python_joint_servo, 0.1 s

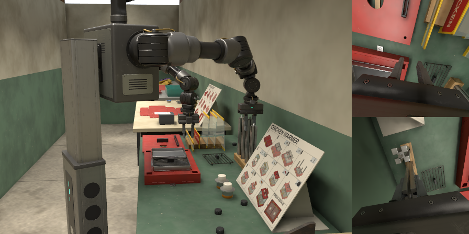R joints 91 1 -121 50 -66 20 79, 647 -118 207, 0 0 -100, -90 43 0, 24. L joints 85 24 -121 91 -57 -5 42, 516 214 112, 0 0 -100, 91 -42 0, 34. Torso joints 827. Base. Camera -430 -1240 566, 50 84 -20, 86 -51 0
right.servo_j([1.594, 0.009, -2.107, 0.872, -1.156, 0.357, 1.376])
right.gripper.move(0.024)
left.servo_j([1.489, 0.413, -2.118, 1.581, -0.989, -0.081, 0.736])
left.gripper.move(0.034)
torso.move(0.827)
base.move(0.000, 0.000, 0.000)

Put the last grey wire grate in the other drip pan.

right.servo_j([1.664, 0.031, -2.107, 0.963, -1.169, 0.378, 1.427])
right.gripper.move(0.001)
left.servo_j([1.490, 0.413, -2.118, 1.584, -0.990, -0.082, 0.737])
